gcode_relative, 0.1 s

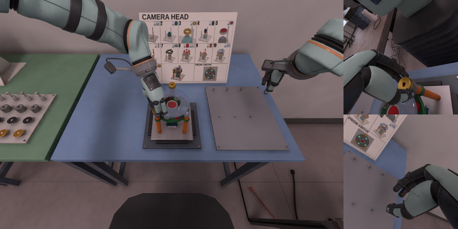R 448 -287 203, 0 0 -100, 94 -35 0, 23, tips 13 22 105, 20 57 105, 5 57 105. L 397 47 154, 0 0 -100, 81 59 0, 19, tips 12 -23 104, 20 -54 105, 5 -55 105. Base. Head 0 48. Camera 132 -1 507, 57 0 -82, 0 -100 0

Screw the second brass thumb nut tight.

T2 G91 G1 X0.3 Y-0.6 Z0.0 A-0.1 B0.1 C-0.3 S16.3
T2 M100 (thumb) -0.1 4.8 1.0
T2 M100 (index) 0.0 -1.2 1.0
T2 M100 (middle) 0.0 -2.3 1.0
